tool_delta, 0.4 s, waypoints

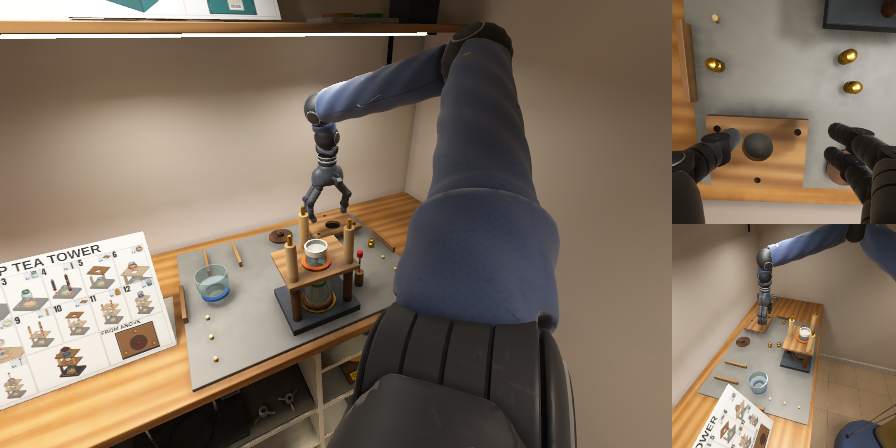R -29 536 927, 0 100 -1, -90 -1 -45, 98, tips 0 -61 177, 15 60 178, -15 59 178. Base. Head -62 32. Camera 1483, 0 54 84, 100 0 0

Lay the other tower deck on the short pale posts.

R440514566500499498501t500500500i500500500m500500500 B500500500 E501500
